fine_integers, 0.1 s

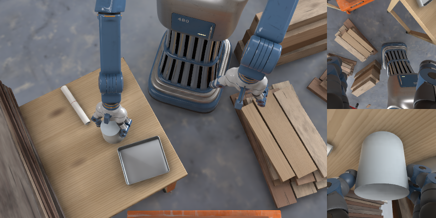R 691 -166 915, 42 1 -91, -1 100 0, 69, tips 0 -47 116, 15 45 117, -15 45 117. L 545 211 1187, 0 0 -100, 0 -100 0, 115, tips 0 72 116, 15 -71 117, -15 -71 117. Camera 925 107 2056, -29 -9 -95, -29 96 -1
69106,-16606,91516,-84,27097,63,6926,0,-4661,11606,1529,4529,11735,-1526,4520,11734,54522,21074,118726,31401,-2,-10,11460,0,7197,11557,1522,-7067,11728,-1518,-7066,11728

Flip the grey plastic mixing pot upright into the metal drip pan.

69100,-16627,92570,-83,27095,62,5426,0,-3971,11507,1527,3853,11648,-1525,3844,11648,54919,20508,118063,30761,336,276,11460,0,7197,11557,1522,-7067,11728,-1518,-7066,11728
